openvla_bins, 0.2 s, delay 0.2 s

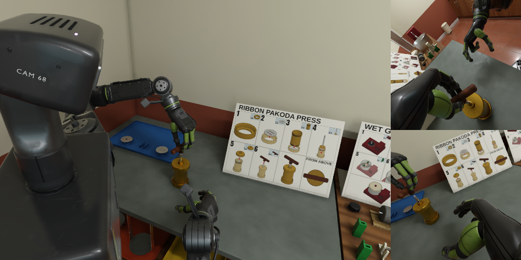R -14 226 754, -52 15 84, 80 -26 54, 74, tips 15 2 124, 24 91 126, 6 91 125, -10 40 66, -22 39 59. L -51 57 874, -4 87 49, -78 -34 53, 13, tips 15 -33 125, 24 -61 125, 6 -61 126, -10 -43 56, -22 -41 51. Base. Camera 669, 5 -86 -50

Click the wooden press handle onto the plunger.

128 128 128 128 128 128 198 128 128 128 128 128 128 128 128 128 128 128 128 128 128 128 128 132 130 126 129 125 0 128 128 128 128 128 128 128 128 128 128 128 128 128 128 128 128 128 128
